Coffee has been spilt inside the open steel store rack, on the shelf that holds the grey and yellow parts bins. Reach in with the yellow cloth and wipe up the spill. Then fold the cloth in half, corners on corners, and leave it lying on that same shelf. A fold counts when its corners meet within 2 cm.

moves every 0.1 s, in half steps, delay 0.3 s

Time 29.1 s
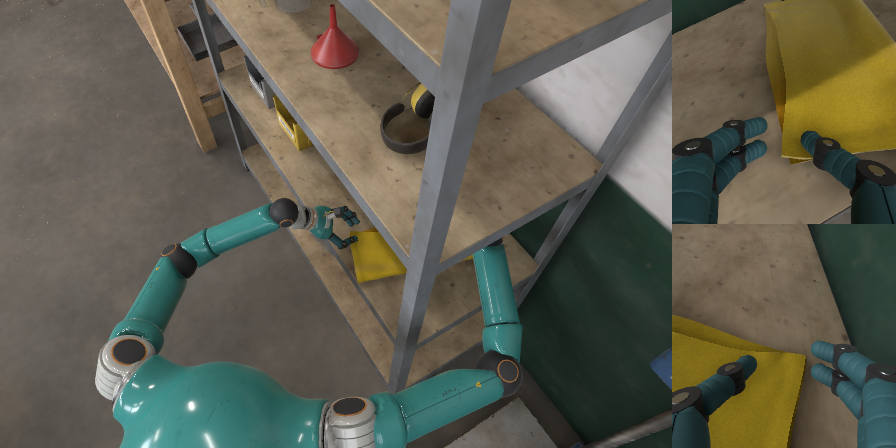C557 R566793441485568572587475542049t500466646i512533647m488533647e572765325 L497800437572567519504524403030t500524646i512477647m488477647e388781402

R501488492t500496500i500504500m500504500 L498504507t500504500i500496500m500496500
R504488485t500492500i500508500m500508500 L498492507500498500500t500509500i500493500m500493500
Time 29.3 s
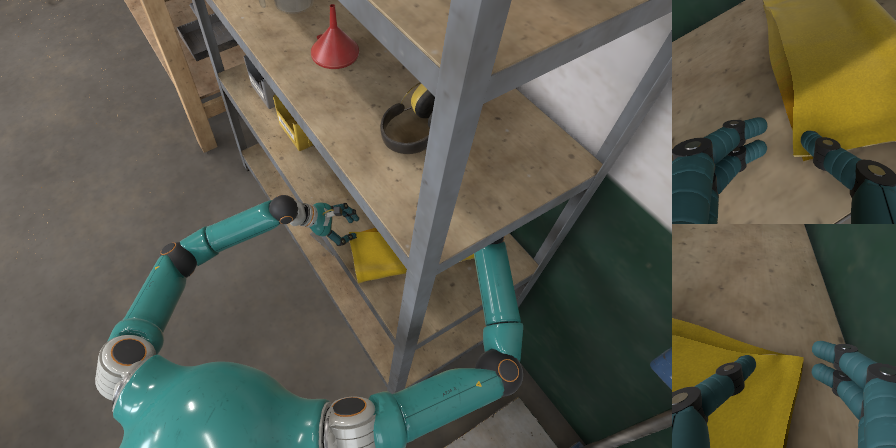C557 R566791441485568571587475542052t500465646i512534647m488534647e572764326 L497800439571567520500528404030t500524646i512477647m488477647e388780402

R505486476t500496500i500504500m500504500 L495478506497496500500t500506500i500496500m500497500
R507480462502502503500t500490500i500510500m500510500 L485462503493490498500t500513499i500490500m500490500
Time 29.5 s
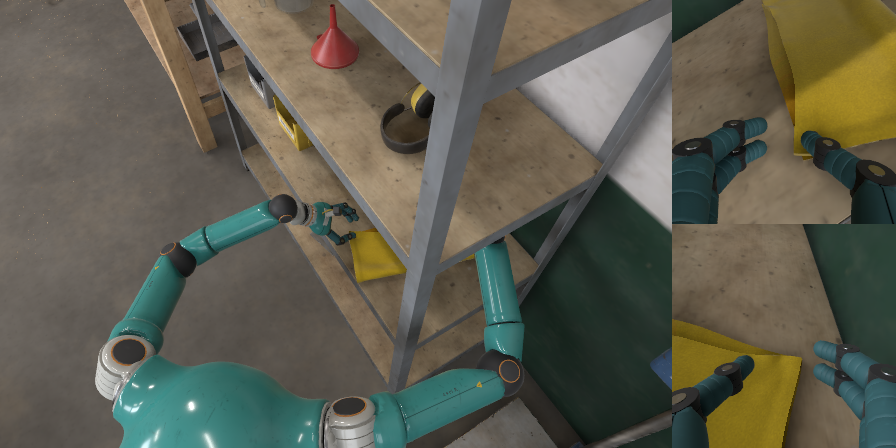C557 R566790441485568572587475542054t500464646i512535647m488535647e572763325 L497801440572567519499529404030t500524646i512477647m488477647e388780402

R512476452506506505500t500492500i500508500m500508500 L472448496491486494500t500517499i500484500m500484500
R516480444509508508500e520454423 L451444481488480491500t500518500i500481500m500480500
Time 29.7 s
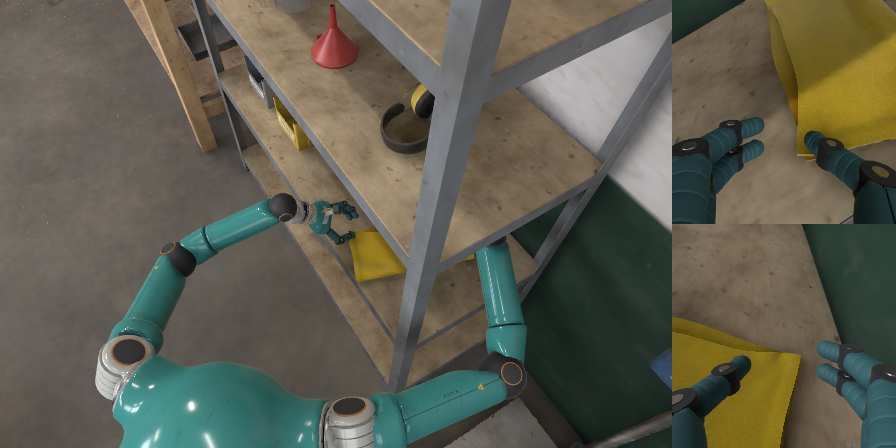C557 R567788438485568572587475542062t500460646i512539647m488539647e573762324 L496800441572567520500528404039t500529646i512473647m488473647e388779402

R516484441512510513500 L433444470487474490500t500511500
R516484441515512514500 L429446465487472490500
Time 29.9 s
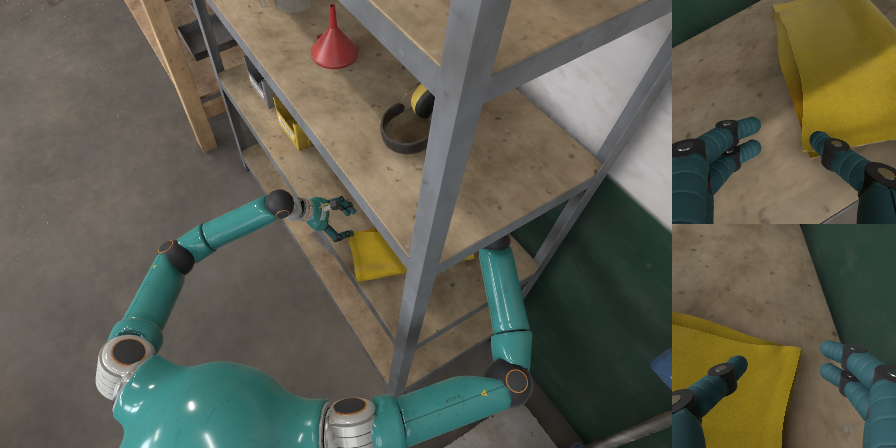C557 R567786435485568572588475541066t500458646i512541647m488541647e574760319 L495797441572567520503526404044t500532646i512471647m488472647e387778403

R512486446515510514500 L435450466487474490500m500497500
R504490462510508510500 L451464474490480493500
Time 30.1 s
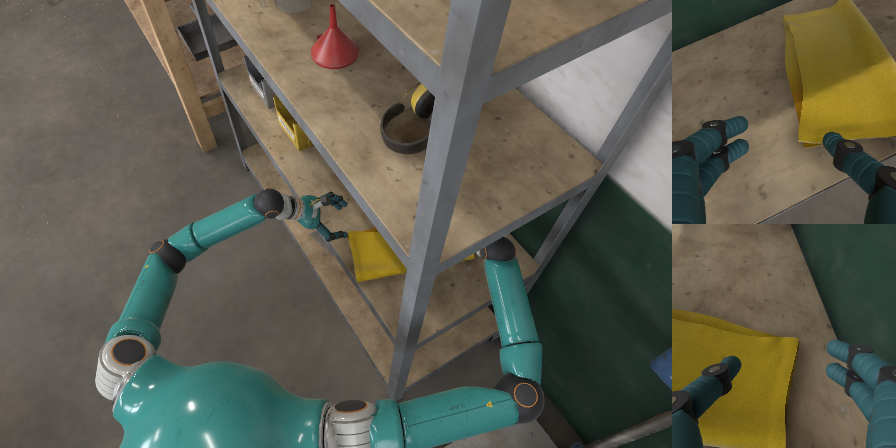C557 R570784428486564576590477536078t500452646i512547647m488547647e577755311 L488789438572565524513521403072t500546645i512457647m488457647e382777403

R506496478505506506500e481422484 L468478484495486496500e472490499
R507500490502504503500e489462496 L485490493
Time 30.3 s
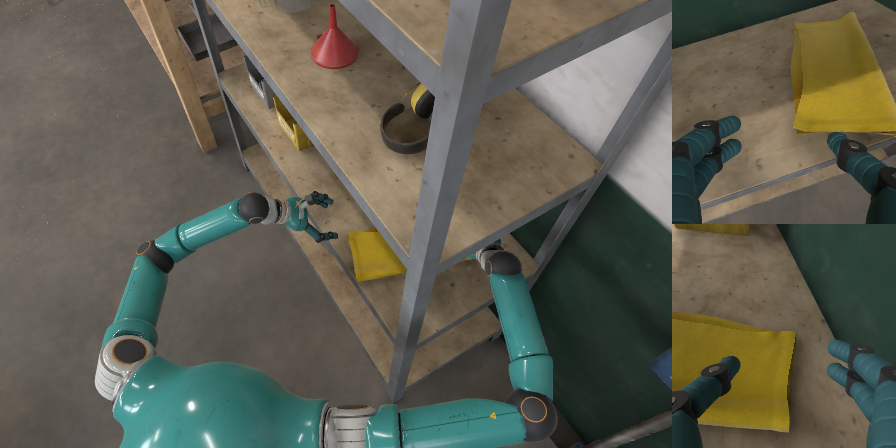C557 R571782421486558580593480531079t500451646i512547647m488547647e578747302 L480783434572563529524516404079t500549645i512453647m488452647e374777402

R505498496e498492497 L496496498
hold
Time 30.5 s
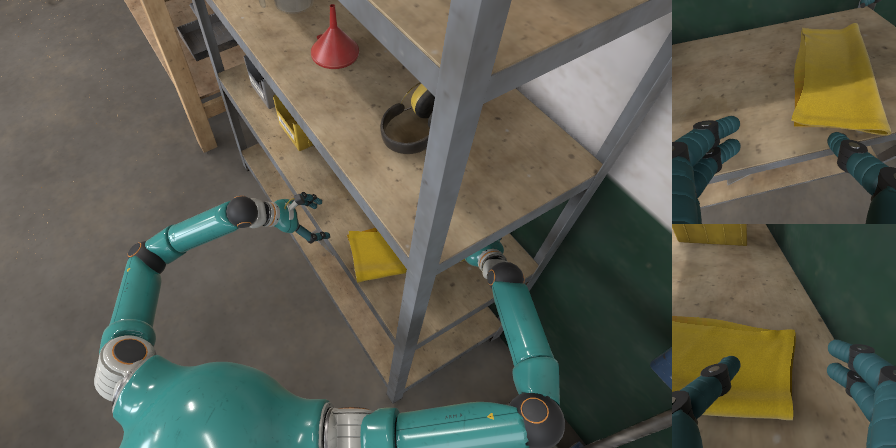C557 R572781418487555582594482528079t500451646i512547647m488548647e576735297 L476779432572562532531512406079t500549645i512453647m488452647e369777402

hold
L500500500499500498500
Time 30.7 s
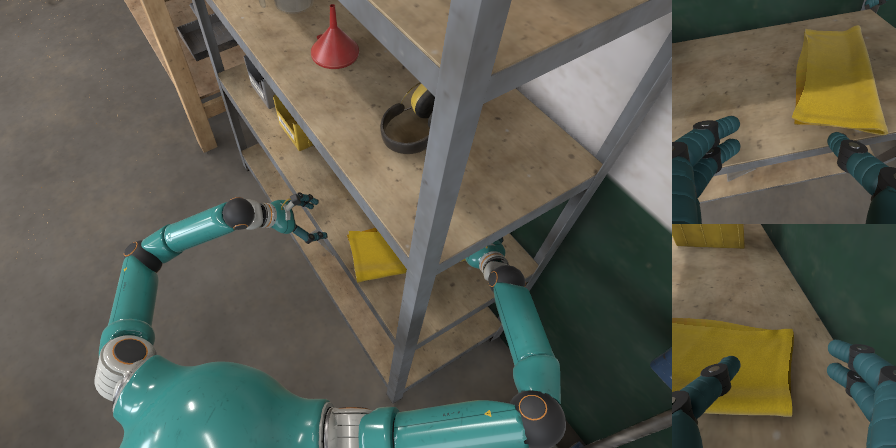C557 R572780417487554583595482526079t500451646i512547647m488548647e575730296 L474778431571562533533512406080t500549645i512452647m488452647e367776402

hold
hold
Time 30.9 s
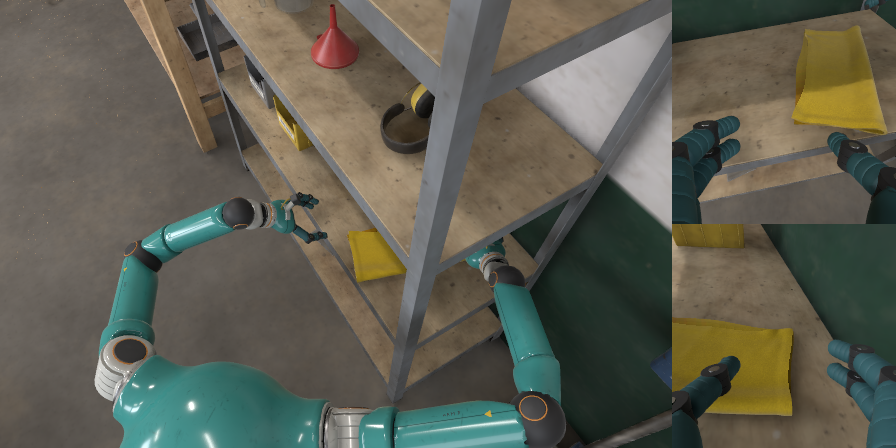C557 R572780417487554583595482526079t500451646i512547647m488548647e575730296 L474778431571562533533512406080t500549645i512452647m488452647e367776402

hold
hold
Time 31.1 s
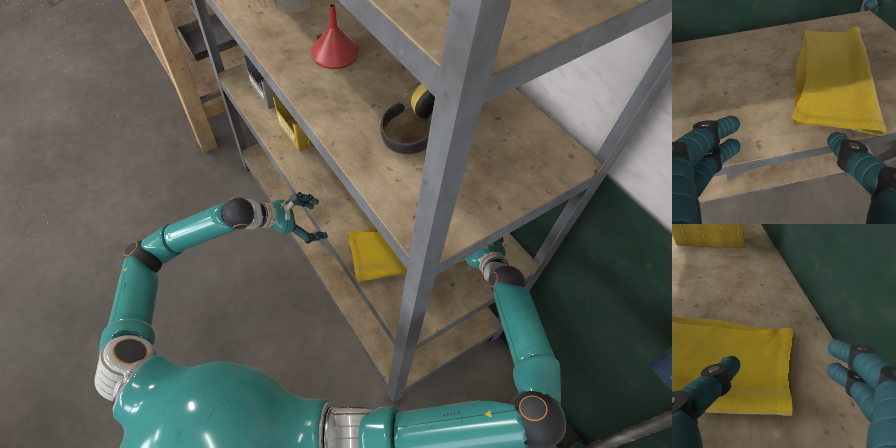C557 R572780417487555583595482526079t500451646i512547647m488548647e575730296 L474778431572562532533511406080t500549645i512452647m488452647e367776402

hold
hold
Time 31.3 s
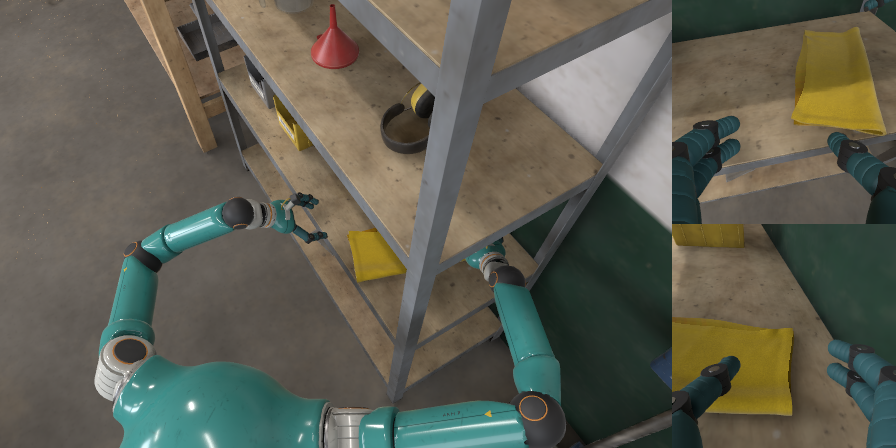C557 R572780417487555583595482526079t500451646i512547647m488548647e575730296 L474778431572561532533511406080t500549645i512452647m488452647e367776402

hold
hold
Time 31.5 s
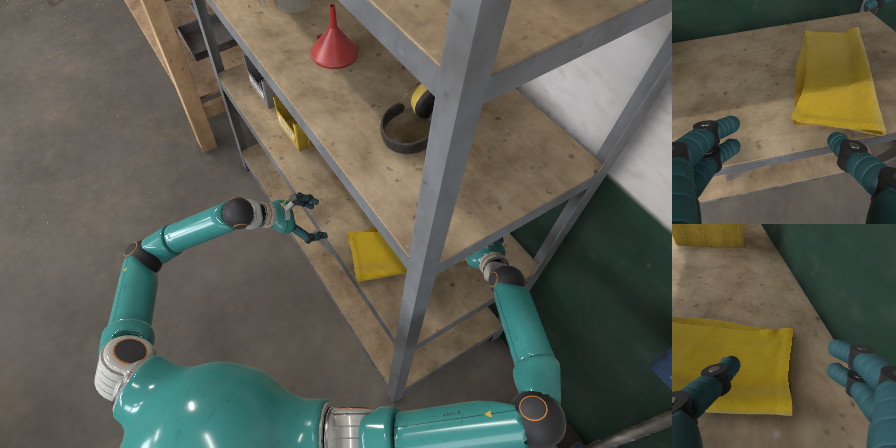C557 R572780417487555583595482526079t500451646i512547647m488548647e575730296 L474778431572562532533511406080t500549645i512452647m488452647e367776402

hold
hold
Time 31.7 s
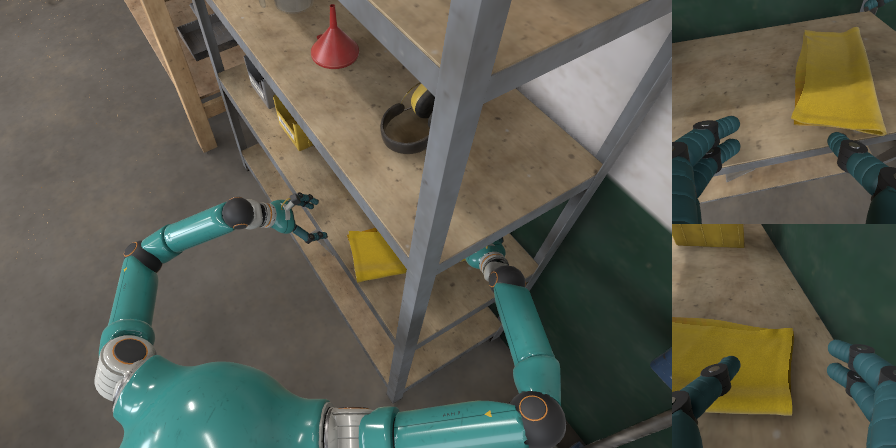C557 R572780417487555583595482526079t500451646i512547647m488548647e575730296 L474778431572562532533511406080t500549645i512452647m488452647e367776402

hold
hold
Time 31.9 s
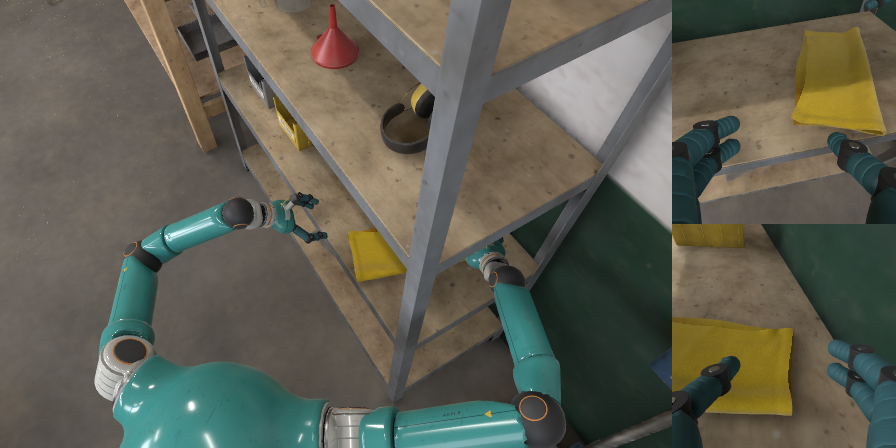C557 R572780417487555583595482526079t500451646i512547647m488548647e575730296 L474778431572562532533511406080t500549645i512452647m488452647e367776402

hold
hold
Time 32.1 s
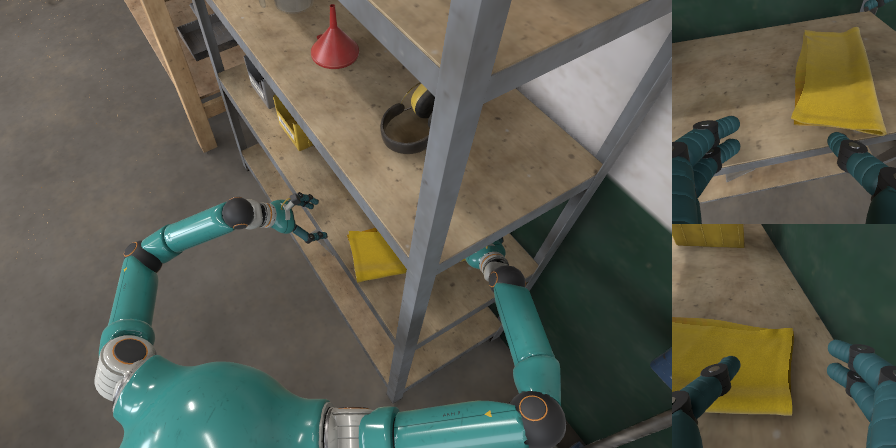C557 R572780417487555583595482526079t500451646i512547647m488548647e575730296 L474778431572562532533511406080t500549645i512452647m488452647e367776402

done
